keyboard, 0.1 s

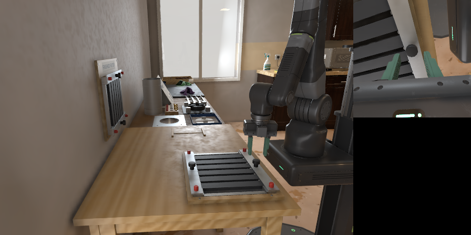R 297 376 771, -1 100 0, 99 1 -16, 44. Base. Camera 464, -1 29 96, 100 3 0

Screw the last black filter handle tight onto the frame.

> r20
